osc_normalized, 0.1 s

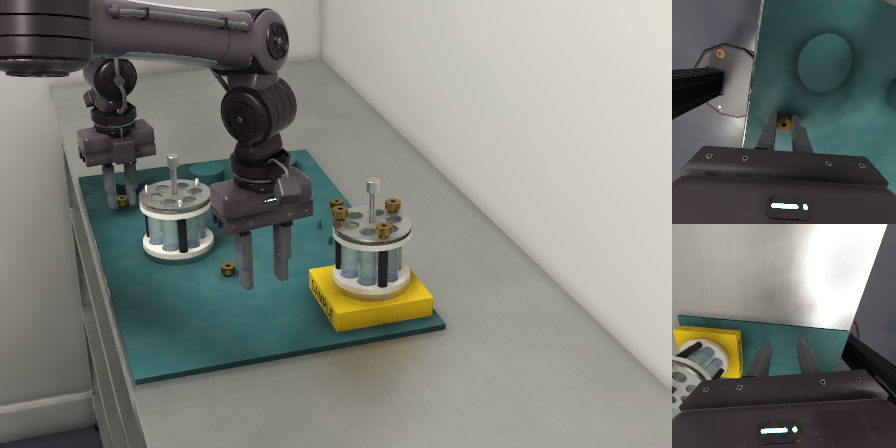R 451 -333 132, 0 0 -100, -98 -17 0, 35. L 346 156 31, 0 0 -100, 99 15 0, 19. Base. Camera 173 -1420 748, 29 85 -44, 95 -32 0

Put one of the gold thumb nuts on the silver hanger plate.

[0.000, 0.000, 0.000, 0.000, 0.000, 0.000, 0.37, 0.022, -0.028, 0.119, -0.003, -0.001, 0.026, 1.00, 0.000, 0.000, 0.000]
